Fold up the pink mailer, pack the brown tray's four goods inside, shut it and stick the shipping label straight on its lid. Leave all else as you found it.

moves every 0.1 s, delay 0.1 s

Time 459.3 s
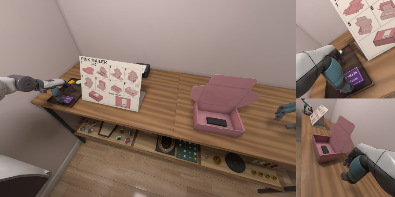C549 R664620322484598511450482585028t521534653i530582655m506582655e654596194 L358647389502600507475507403060t521497653i521388655m509446593e331538264 E514549

L503502512
L504502515t500497500
L505502515
L504502512
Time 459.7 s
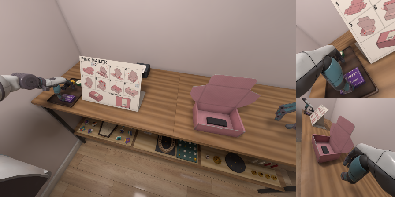C549 R664620322484598511450482585028t521534653i530582655m506582655e654596194 L359647393502600507475508403061t521499653i521388655m509446593e332541266 E514549

L503501508t500496501
L501497504t501495501
L500493500
L497489490498500501500
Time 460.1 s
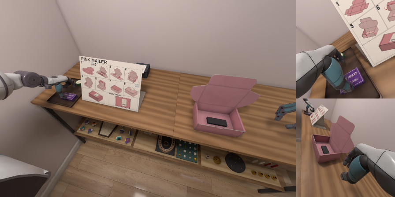C549 R664620322484598511450482585028t521534653i530582655m506582655e654596194 L360646396502600508475508403058t521495653i521388655m509446593e332542268 E514549

L495488481494500502500t500501500
L495491482494500501500
L497495488496500501500
L499498495t500501500
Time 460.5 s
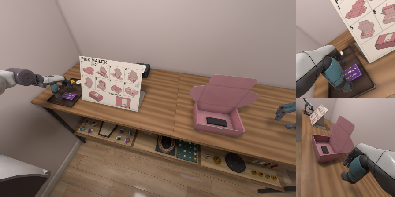C549 R664620323484598511450482585028t521534653i530582655m506582655e654596194 L358642390500600501475501403058t522495654i521388655m509446593e331539265 E514549

L500500499499500500500
hold
hold
L501516502i500501500
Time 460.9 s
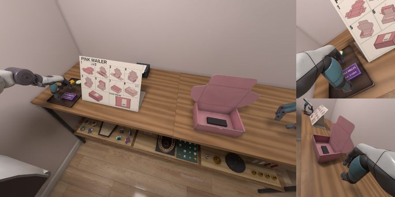C549 R664620322484598511450482585028t521534653i530582655m506582655e654596193 L358642388500600500475500403059t522496654i521388655m509446593e331538263 E514549

L501531503t500496500i500504500
L501531502t500493500i500507500
L499517501t500490500i500510500
L500507500t500490500i500510500
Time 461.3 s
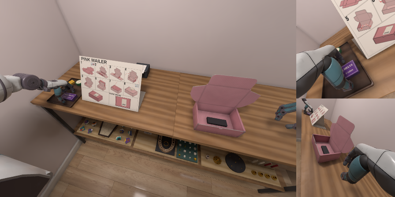C549 R664620322484598511450482585028t521534653i530582655m506582655e654596193 L358652389500600500475500403051t522491654i521394655m509446593e332541267 E514549

Lt499490500i500511500
Lt500490500i501511500
Lt500490500i501511500
L499504500t501490500i501506500
